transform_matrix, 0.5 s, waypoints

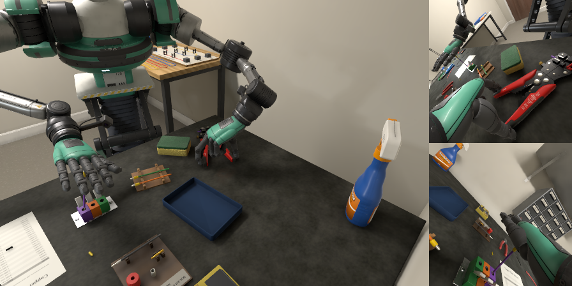R 598 -129 71, 57 -3 -82, 79 30 54, 30, tips 55 104 75, 27 143 97, 4 154 102, -18 145 97, -40 123 85. L 519 206 17, 1 -3 -100, 23 97 -2, 94, tips 15 8 124, 23 -102 125, 6 -101 125, -10 -40 66, -21 -39 59. Base. Camera 1059 -67 457, -76 36 -54, 43 90 0
right matrix: -0.230 0.789 0.569 0.598 0.953 0.301 -0.032 -0.129 -0.197 0.535 -0.821 0.071; gripper: 0.030; thumb: 0.055 0.104 0.075; index: 0.027 0.143 0.097; middle: 0.004 0.154 0.102; ring: -0.018 0.145 0.097; little: -0.040 0.123 0.085
left matrix: -0.974 0.227 0.011 0.519 0.227 0.974 -0.028 0.206 -0.017 -0.025 -1.000 0.017; gripper: 0.094; thumb: 0.015 0.008 0.124; index: 0.023 -0.102 0.125; middle: 0.006 -0.101 0.125; ring: -0.010 -0.040 0.066; little: -0.021 -0.039 0.059
base: 0.000 0.000 0.000

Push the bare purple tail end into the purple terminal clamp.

right matrix: -0.229 0.789 0.570 0.605 0.953 0.300 -0.033 -0.130 -0.197 0.536 -0.821 0.059; thumb: 0.056 0.104 0.075; little: -0.039 0.123 0.086
left middle: 0.006 -0.102 0.125; little: -0.022 -0.039 0.059
